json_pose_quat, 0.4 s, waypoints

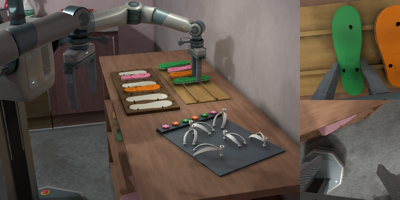R 474 -291 250, 0 0 -100, 0 -100 0, 128. L 664 579 31, 0 0 -100, -56 83 0, 48. Base. Camera 1076 -1412 753, -29 88 -38, 95 31 -3
{"right": {"position": [0.474, -0.291, 0.250], "rotation": [0.000, -1.000, 0.000, 0.001], "gripper": 0.128}, "left": {"position": [0.664, 0.579, 0.031], "rotation": [0.001, -0.294, 0.956, -0.001], "gripper": 0.048}, "base": [0.000, 0.000, 0.000]}

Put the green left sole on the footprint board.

{"right": {"rotation": [0.001, -1.000, 0.000, 0.001]}, "left": {"position": [0.664, 0.579, 0.042], "rotation": [0.000, -0.294, 0.956, -0.001], "gripper": 0.042}}
